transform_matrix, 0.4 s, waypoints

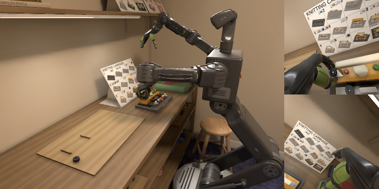R 563 -178 384, 0 0 -100, 100 0 0, 96, tips 15 -12 123, 21 106 124, 4 106 125, -13 107 122, -28 104 102. L 491 52 80, 5 -20 -98, -96 -26 1, 30, tips 15 -24 125, 24 -69 125, 6 -70 126, -10 -40 65, -22 -40 58. Base. Camera -41 1133 574, 42 -83 -37, -89 -45 -1
right matrix: 0.000 1.000 -0.002 0.563 1.000 0.000 -0.001 -0.178 -0.001 -0.002 -1.000 0.384; gripper: 0.096; thumb: 0.015 -0.012 0.123; index: 0.021 0.106 0.124; middle: 0.004 0.106 0.125; ring: -0.013 0.107 0.122; little: -0.028 0.104 0.102
left matrix: 0.261 -0.964 0.047 0.491 -0.943 -0.265 -0.202 0.052 0.207 0.009 -0.978 0.080; gripper: 0.030; thumb: 0.015 -0.024 0.125; index: 0.024 -0.069 0.125; middle: 0.006 -0.070 0.126; ring: -0.010 -0.040 0.065; little: -0.022 -0.040 0.058
base: 0.000 0.000 0.000

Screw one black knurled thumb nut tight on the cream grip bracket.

right matrix: 0.000 1.000 -0.002 0.563 1.000 0.000 0.000 -0.180 0.000 -0.002 -1.000 0.384
left matrix: 0.768 -0.622 0.151 0.491 -0.610 -0.783 -0.125 0.051 0.196 0.004 -0.981 0.080; little: -0.021 -0.040 0.058
